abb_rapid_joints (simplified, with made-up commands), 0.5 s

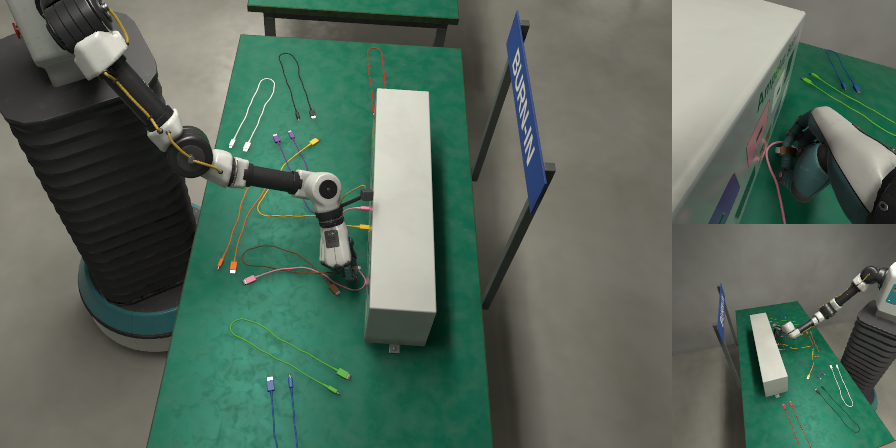R joints 18 30 46 -18 -64 132, 396 -656 31, 34 -26 -90, -57 -82 2, 0, tips 13 38 104, 18 58 108, 6 46 63, -10 43 56, -22 42 51. Torso joints 439. Base. Camera -49 -1307 1344, 29 50 -82, 88 -47 3
MoveAbsJ [18.2,30.1,45.6,-18.4,-64.2,131.9], v10, fine, tool0;
g_MoveTo 0.0;
Set_thumb [13.0,38.1,104.4];
Set_index [18.5,58.4,107.7];
Set_middle [6.2,45.6,62.5];
Set_ring [-9.8,42.9,55.7];
Set_little [-21.7,41.6,50.6];
Set_torso [438.9];
Set_base [0.0,0.0,0.0];

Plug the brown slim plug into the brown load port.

MoveAbsJ [3.2,38.7,62.7,-0.7,-72.5,122.5], v200, fine, tool0;
Set_thumb [17.0,48.8,98.8];
Set_index [21.2,45.7,99.9];
Set_middle [6.3,45.5,61.8];
Set_ring [-10.0,42.9,55.6];
Set_little [-21.3,41.6,50.7];
Set_base [0.1,0.0,0.0];
